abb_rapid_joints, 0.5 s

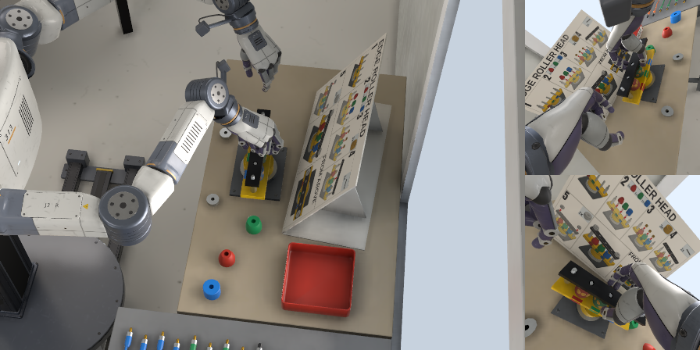R joints 88 -1 -86 72 -129 83 -106, 625 119 111, 0 0 -100, 100 0 0, 42, tips 15 18 125, 24 75 125, 6 75 126, -10 40 66, -22 39 60. L joints 70 58 -55 92 88 -71 -14, 601 289 137, 0 0 -100, -73 68 0, 26, tips 15 -18 124, 15 -75 125, 6 -43 74, -10 -40 66, -22 -39 60. Torso joints 659. Base. Camera 798 -1005 1768, -8 53 -84, 99 13 -1
T_ROB_R: MoveAbsJ [87.7,-1.5,-85.6,72.0,-129.0,82.9,-105.9], vmax, fine, tool0;
T_ROB_R: g_MoveTo 42.4;
T_ROB_R: Set_thumb [15.2,18.0,124.6];
T_ROB_R: Set_index [24.1,75.5,125.5];
T_ROB_R: Set_middle [6.1,75.3,125.6];
T_ROB_R: Set_ring [-10.0,40.3,65.5];
T_ROB_R: Set_little [-21.7,39.0,59.7];
T_ROB_L: MoveAbsJ [69.5,57.6,-55.4,91.9,87.8,-71.4,-13.5], vmax, fine, tool0;
T_ROB_L: g_MoveTo 26.0;
T_ROB_L: Set_thumb [14.8,-18.1,124.2];
T_ROB_L: Set_index [14.8,-75.0,125.2];
T_ROB_L: Set_middle [6.4,-43.1,73.9];
T_ROB_L: Set_ring [-10.2,-39.9,66.3];
T_ROB_L: Set_little [-21.7,-39.3,59.6];
Set_torso [659.2];
Set_base [0.0,0.0,0.0];

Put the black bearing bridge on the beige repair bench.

T_ROB_R: MoveAbsJ [87.8,-1.4,-85.6,72.0,-129.0,82.9,-105.8], vmax, fine, tool0;
T_ROB_R: g_MoveTo 14.2;
T_ROB_R: Set_thumb [15.3,28.2,124.6];
T_ROB_R: Set_index [24.1,64.9,125.5];
T_ROB_R: Set_middle [6.1,66.3,125.7];
T_ROB_R: Set_ring [-10.1,40.3,65.4];
T_ROB_R: Set_little [-21.4,39.0,59.7];
T_ROB_L: g_MoveTo 15.9;
T_ROB_L: Set_thumb [14.9,-24.3,124.3];
T_ROB_L: Set_index [14.9,-69.2,125.2];
T_ROB_L: Set_middle [6.4,-43.6,73.6];
T_ROB_L: Set_ring [-10.2,-39.8,66.2];
T_ROB_L: Set_little [-21.3,-38.9,59.3];
